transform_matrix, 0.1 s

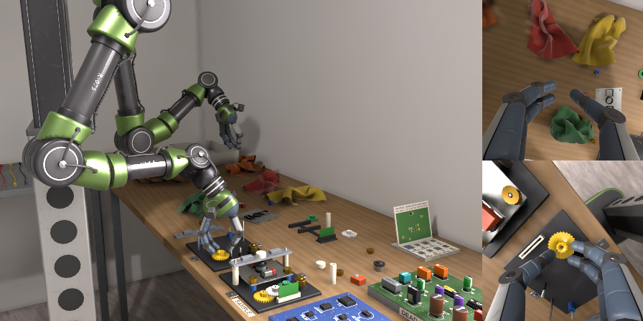R 259 -220 840, -3 -4 -100, -88 48 0, 20, tips 0 -19 145, 12 21 147, -12 14 145. L 467 289 1005, 27 5 -96, 29 -96 3, 20, tips 0 20 146, 12 -18 147, -12 -18 147. Base. Camera -59 -1327 1330, 31 92 -22, 95 -32 -2
right matrix: -0.481 -0.877 -0.027 0.259 -0.876 0.481 -0.041 -0.220 0.049 0.004 -0.999 0.840; gripper: 0.020; thumb: 0.000 -0.019 0.145; index: 0.012 0.021 0.147; middle: -0.012 0.014 0.145
left matrix: 0.918 0.287 0.273 0.467 0.284 -0.957 0.050 0.289 0.276 0.031 -0.961 1.005; gripper: 0.020; thumb: 0.000 0.020 0.146; index: 0.012 -0.018 0.147; middle: -0.012 -0.018 0.147
base: 0.000 0.000 0.000

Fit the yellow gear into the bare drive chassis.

right matrix: -0.481 -0.876 -0.028 0.258 -0.875 0.482 -0.042 -0.220 0.050 0.005 -0.999 0.836; gripper: 0.005; thumb: 0.000 -0.005 0.139; index: 0.012 0.007 0.142; middle: -0.012 0.008 0.143
left matrix: 0.918 0.287 0.273 0.467 0.284 -0.957 0.049 0.289 0.275 0.032 -0.961 1.005; thumb: 0.000 0.019 0.146
